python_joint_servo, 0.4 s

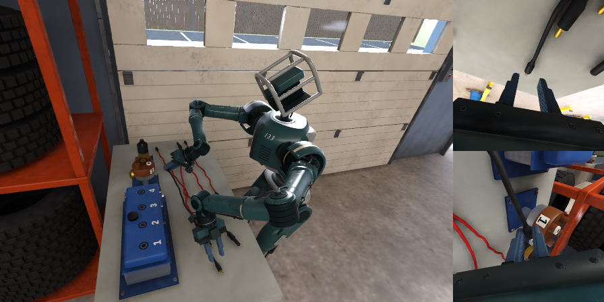R joints 92 28 -101 112 -139 96 -13, 527 -123 132, 70 -29 -65, 71 29 64, 14. L joints 105 45 -125 104 -94 94 -15, 414 330 57, -16 50 -85, -95 -30 0, 34. Torso joints 365. Base. Camera 603 813 839, -31 -78 -54, -95 31 8
right.servo_j([1.598, 0.481, -1.770, 1.959, -2.434, 1.670, -0.231])
right.gripper.move(0.014)
left.servo_j([1.825, 0.780, -2.188, 1.819, -1.647, 1.641, -0.269])
left.gripper.move(0.034)
torso.move(0.365)
base.move(0.000, 0.000, 0.000)

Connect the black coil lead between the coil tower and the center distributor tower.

right.servo_j([1.597, 0.481, -1.770, 1.959, -2.436, 1.669, -0.230])
right.gripper.move(0.000)
left.servo_j([1.742, 0.828, -2.195, 1.848, -1.784, 1.595, -0.313])
